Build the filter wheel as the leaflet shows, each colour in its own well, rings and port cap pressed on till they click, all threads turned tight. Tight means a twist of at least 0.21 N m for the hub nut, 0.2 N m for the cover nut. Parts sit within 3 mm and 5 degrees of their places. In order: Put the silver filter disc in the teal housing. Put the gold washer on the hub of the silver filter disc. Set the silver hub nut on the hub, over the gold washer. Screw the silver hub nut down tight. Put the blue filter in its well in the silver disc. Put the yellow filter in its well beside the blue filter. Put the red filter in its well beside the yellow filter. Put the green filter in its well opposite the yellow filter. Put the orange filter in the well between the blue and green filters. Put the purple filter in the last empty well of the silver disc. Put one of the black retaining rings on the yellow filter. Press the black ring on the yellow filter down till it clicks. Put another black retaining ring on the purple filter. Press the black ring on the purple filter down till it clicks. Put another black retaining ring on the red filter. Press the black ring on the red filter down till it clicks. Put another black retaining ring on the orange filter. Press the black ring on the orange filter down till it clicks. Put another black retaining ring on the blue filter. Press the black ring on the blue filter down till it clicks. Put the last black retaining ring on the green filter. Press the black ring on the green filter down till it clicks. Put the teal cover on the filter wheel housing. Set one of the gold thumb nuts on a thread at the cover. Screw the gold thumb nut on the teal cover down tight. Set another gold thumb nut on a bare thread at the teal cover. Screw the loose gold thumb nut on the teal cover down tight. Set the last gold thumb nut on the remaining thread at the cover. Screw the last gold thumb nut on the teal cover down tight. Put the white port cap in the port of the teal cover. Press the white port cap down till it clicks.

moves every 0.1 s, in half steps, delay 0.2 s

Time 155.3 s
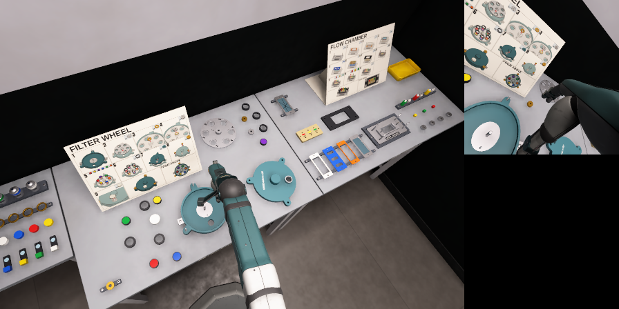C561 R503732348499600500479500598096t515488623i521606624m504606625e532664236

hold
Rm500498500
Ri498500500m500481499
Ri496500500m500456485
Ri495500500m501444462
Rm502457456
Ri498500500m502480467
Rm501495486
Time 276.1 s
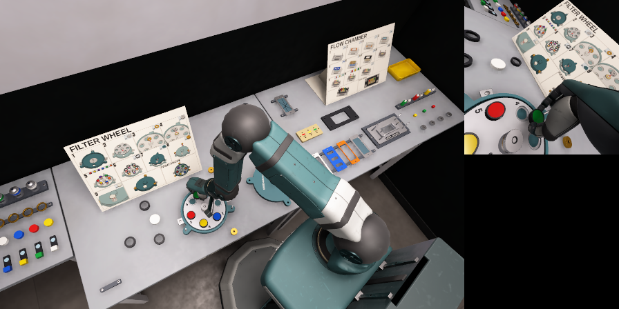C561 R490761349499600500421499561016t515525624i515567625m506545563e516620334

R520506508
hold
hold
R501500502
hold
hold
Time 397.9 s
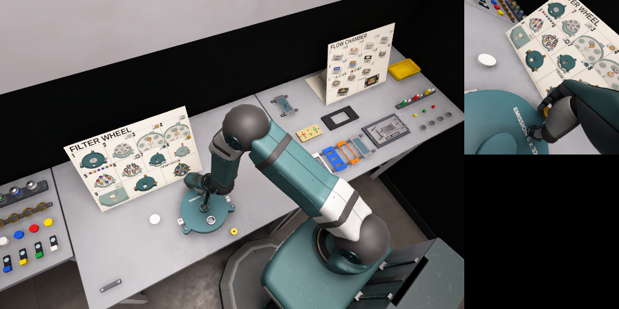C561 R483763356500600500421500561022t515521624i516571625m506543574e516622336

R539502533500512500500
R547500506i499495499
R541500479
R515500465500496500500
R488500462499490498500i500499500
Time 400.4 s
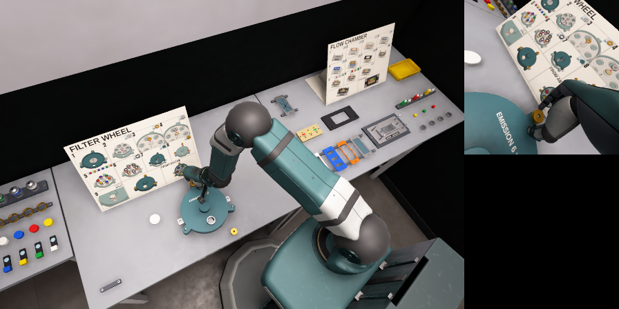C561 R482763361502600503419500559019t516522624i515570625m506543573e517623337

R497500497521464488500t499497501i499505501m500500502
R498500494525460487500t499491501i499509501m500500502
R500500494529458487500t499490502i500510502m500500502
R502502493533458490500i500504501m500500501
R500502494533460492500t500499500
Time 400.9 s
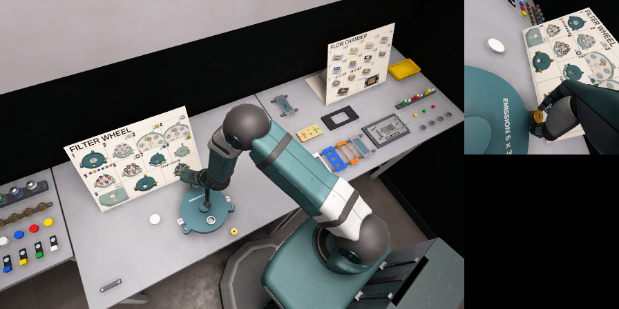C561 R482763361508596528404500527022t515521624i515573626m506543574e515623335

R502504493535462496500i500498500
R502504493535466498500
R502502495527474499500i500499499
R501500497522484501500t500505500i500492499
R501502497511492500500i500494500
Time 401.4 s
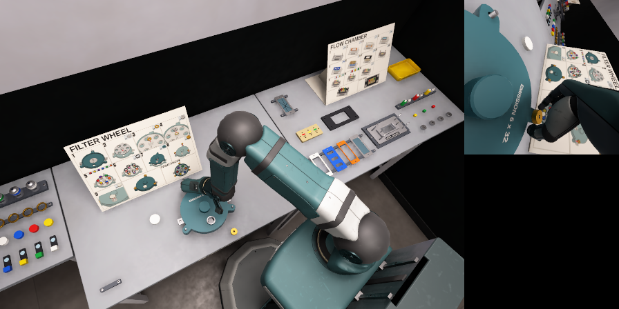C561 R482763360500584555400500499021t515521624i515572626m506543574e512628334

Ri500495500
Rt500504500i500495500
Rt500504500i500494500
Rt500504500i500497500
Rt500501500i500497499
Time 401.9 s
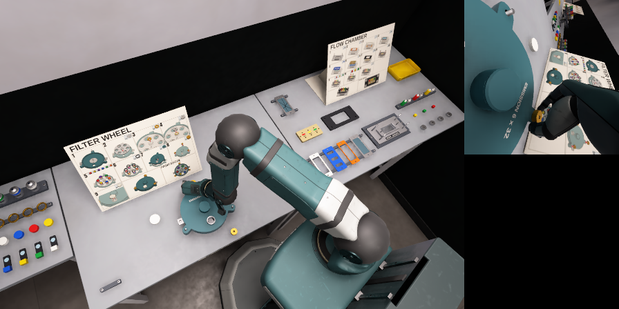C561 R482763360497581558400500495012t515527625i515565626m506543574e512630334

Rt501512496i502486495m500500498
Rt502525491i504474489m500500497
R503500501t503533487i506467485
R503498501498502501500m500500497
R501496504483516500500t504531487m500500497
R499496509467530502500m500500497
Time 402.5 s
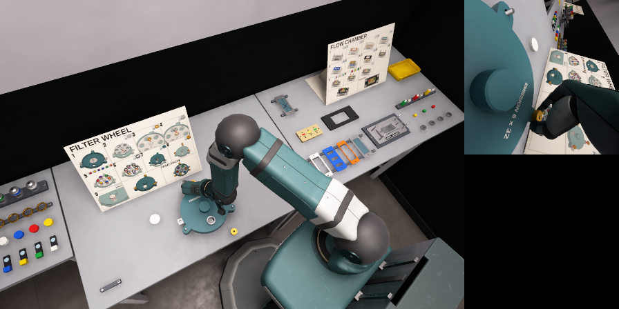C561 R482763360498582557400500497009t514529624i516563625m506543571e512629334

R499496509461538504500m500500497
R502496510462540505500
R502496510466540506500t505531487m500500497
R503496508471538508500
R503498508476536509500t506531487m500500497
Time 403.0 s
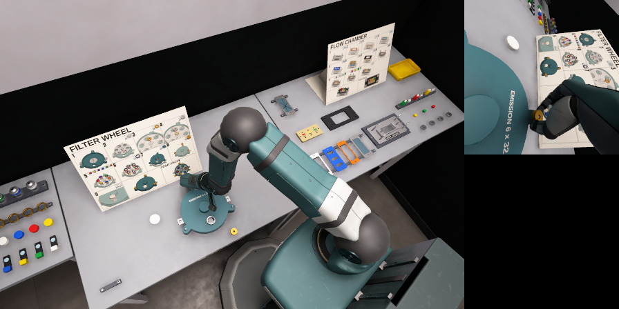C561 R481763361508597524405500532009t513530624i516563625m506544566e515624335

R505498509478534510500
R505498509480532509500
R505500509483532511500t507531487m500501498
R508500510483530512500
R509500507487526511500
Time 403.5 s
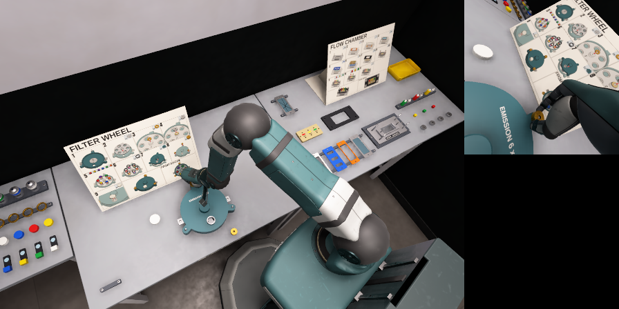C561 R481763360503600505418500557008t514530624i517562625m506544564e516623337

R509500507488524509500
R509500507488522509500
R509500507492518507500
R511500507496512506500
Rt508531487
